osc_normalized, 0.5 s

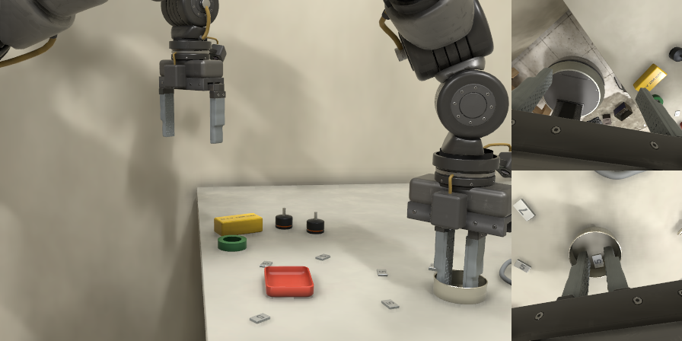R 481 -586 814, 0 0 -100, 0 -100 0, 20. L 519 -92 943, 0 0 -100, 0 -100 0, 110. Camera -164 -861 1071, 73 66 -18, 67 -74 1

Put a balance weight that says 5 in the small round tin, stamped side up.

[0.001, -0.002, 0.081, 0.000, 0.000, 0.000, 0.73, 0.000, 0.000, 0.000, 0.000, 0.000, 0.000, -1.00]
